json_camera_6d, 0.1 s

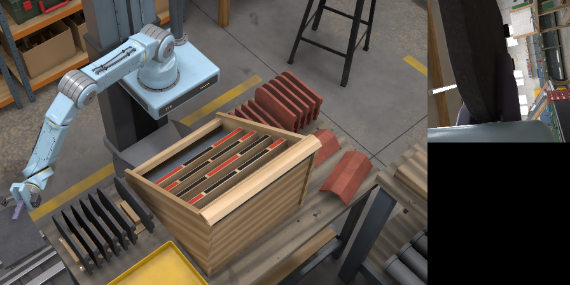R -603 238 1731, -11 72 -68, 10 69 72, 11. Base. Camera 1723, 2 -59 -81
{"arm": {"position": [-0.603, 0.238, 1.731], "rotation": [-0.988, -0.011, 0.152, 0.102, 0.691, 0.716], "gripper": 0.011}, "base": [0.000, 0.000, 0.000]}

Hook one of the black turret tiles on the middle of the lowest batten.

{"arm": {"position": [-0.603, 0.237, 1.730], "rotation": [-0.988, -0.007, 0.153, 0.105, 0.699, 0.708], "gripper": 0.000}, "base": [0.000, 0.001, 0.000]}
